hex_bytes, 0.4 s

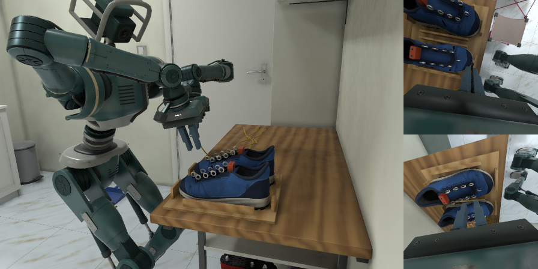R -31 259 829, 28 94 17, -93 22 30, 15. L -35 277 1020, 3 93 -36, -94 15 31, 4. Base. Camera 435, -1 27 96, 100 3 0

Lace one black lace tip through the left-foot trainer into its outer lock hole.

83693F8F38015AE808DBFB04774A2E88E98282AFFF800800800
